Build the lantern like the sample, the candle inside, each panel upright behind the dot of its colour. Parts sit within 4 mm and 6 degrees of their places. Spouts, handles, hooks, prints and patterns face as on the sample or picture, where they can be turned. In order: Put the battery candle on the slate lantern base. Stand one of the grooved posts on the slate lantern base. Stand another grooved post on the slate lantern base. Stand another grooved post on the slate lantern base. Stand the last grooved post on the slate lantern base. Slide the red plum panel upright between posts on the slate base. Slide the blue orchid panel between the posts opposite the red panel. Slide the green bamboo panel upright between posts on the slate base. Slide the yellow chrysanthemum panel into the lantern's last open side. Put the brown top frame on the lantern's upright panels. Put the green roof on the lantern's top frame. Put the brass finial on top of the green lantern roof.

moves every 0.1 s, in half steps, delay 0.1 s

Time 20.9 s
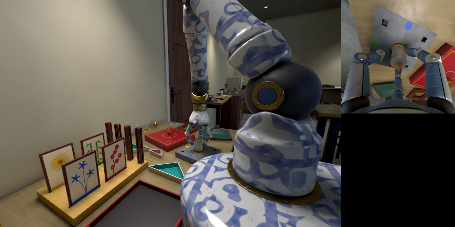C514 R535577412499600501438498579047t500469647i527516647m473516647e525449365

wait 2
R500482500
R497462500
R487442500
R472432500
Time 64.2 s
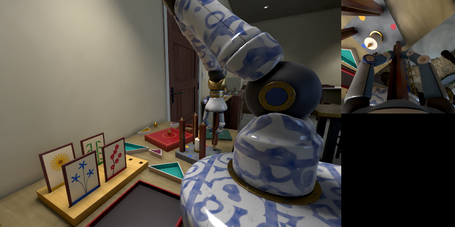C514 R554564413500600500598500478018t500483647i513507647m484509647e513453362

R500514500
R500512500
R500510500
hold
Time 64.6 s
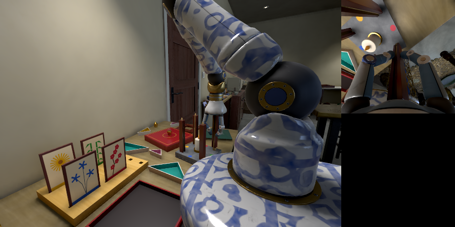C514 R554567413501600500598499479018t500483647i513507647m484509647e513455364

Rt500508496i493495496m509492495
Rt500509496i492495495m510492494
Rt500510495i491494494m511491493
R500506500m511491494
R500514500499498498500
R500524500t499509496
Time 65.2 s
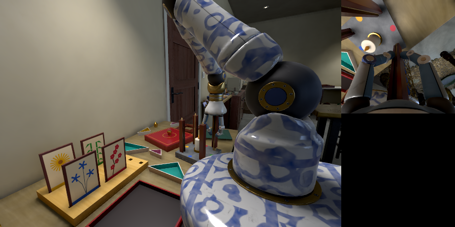C514 R554568413501600500598499479017t500483646i512507646m484509647e513455364

R498534501
R499542498i490495494m513493494
R499540498
R499532498
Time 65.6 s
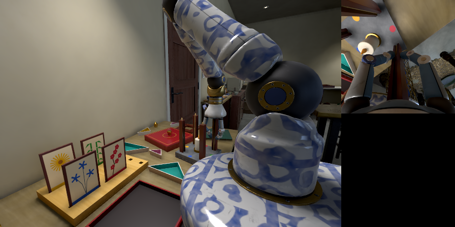C514 R554572413501600500598499480017t500483646i512507646m484509647e513457366

hold
hold
R498518501499500498500t500507497i492496496m509495495
R498512501t500502499i497498499m503498499
R500506500t500499500i501500500m499500500
